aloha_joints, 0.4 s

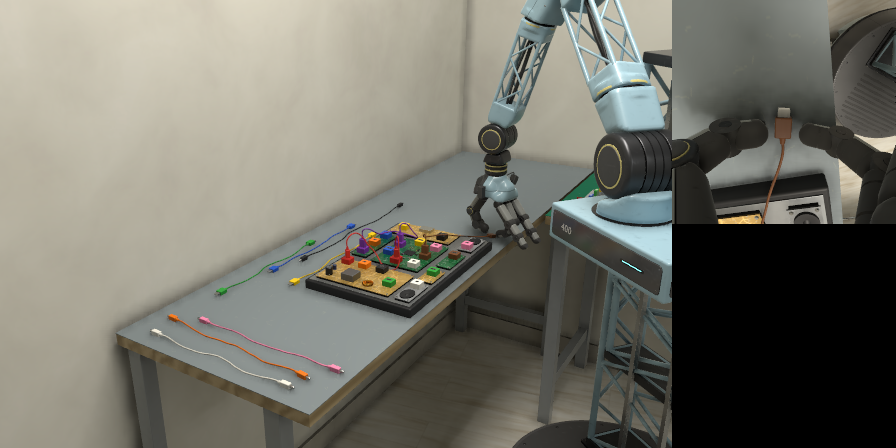R joints 97 35 15 131 -32 17 -168, 106 -478 14, 0 -1 -100, -39 92 0, 28, tips 0 -27 158, 30 123 159, 0 24 160, -30 125 157. Torso joints 497. Base. Camera 1036 1105 739, -27 -89 -36, -95 30 -3
[1.698, 0.616, 0.258, 2.281, -0.551, 0.296, -2.924, 0.18, 0.000, -0.027, 0.158, 0.030, 0.123, 0.159, 0.000, 0.024, 0.160, -0.030, 0.125, 0.157, 0.497, 0.000, 0.000, 0.000]

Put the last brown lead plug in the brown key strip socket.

[1.693, 0.640, 0.259, 2.281, -0.612, 0.279, -2.852, 0.19, 0.000, -0.027, 0.158, 0.030, 0.125, 0.157, 0.000, 0.025, 0.160, -0.030, 0.125, 0.156, 0.497, 0.000, 0.000, 0.000]
